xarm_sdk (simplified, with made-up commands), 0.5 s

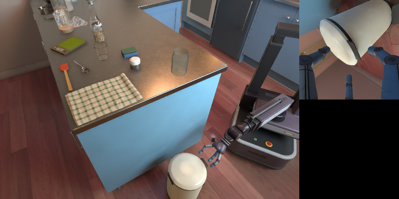R 631 -345 392, 70 -41 -58, 19 89 -41, 104, tips 0 -60 147, 52 30 147, -52 30 147. Camera 1318 -378 1552, -61 -35 -71, -47 88 -3
arm.set_servo_cartesian([631.3, -345.4, 391.7, -145.2, 44.6, -166.0])
arm.set_gripper_position(622)
arm.move_thumb(0.0, -60.4, 146.8)
arm.move_index(51.8, 30.0, 146.8)
arm.move_middle(-51.8, 30.0, 146.8)

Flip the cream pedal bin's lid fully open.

arm.set_servo_cartesian([637.9, -350.1, 380.9, -144.5, 45.1, -165.5])
arm.set_gripper_position(625)
arm.move_thumb(0.0, -60.9, 146.9)
arm.move_index(52.0, 30.1, 146.3)
arm.move_middle(-52.0, 30.1, 146.3)
